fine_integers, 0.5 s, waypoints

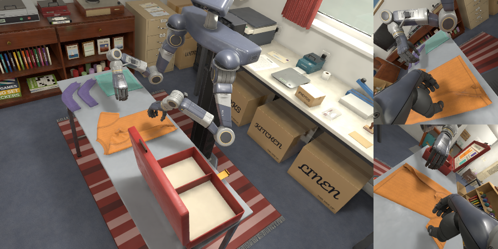R 414 -207 122, 1 0 -100, 15 99 0, 32, tips 15 24 124, 21 70 125, 4 70 125, -12 71 121, -27 73 109. L 318 42 121, 0 -1 -100, -19 98 -1, 32, tips 15 -23 124, 21 -70 125, 4 -70 125, -13 -71 122, -28 -73 109. Base. Camera 932 960 1120, -49 -54 -68, -81 56 13
41410,-20662,12212,2407,31242,20,3164,1481,2351,12432,2089,7031,12520,404,7000,12510,-1226,7106,12126,-2736,7300,10947,31804,4180,12149,-2973,31252,-102,3176,1466,-2350,12402,2104,-7038,12541,406,-7015,12532,-1271,-7084,12159,-2792,-7284,10948,0,0,0

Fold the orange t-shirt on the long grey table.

33305,-21049,11058,1152,31374,436,3136,1472,2373,12434,2092,7025,12522,402,6986,12513,-1226,7006,12125,-2729,7283,10946,42107,287,11536,-4323,31024,-603,3333,1476,-2322,12403,2104,-7144,12541,406,-7115,12532,-1271,-7189,12160,-2793,-7389,10948,-23,15,0
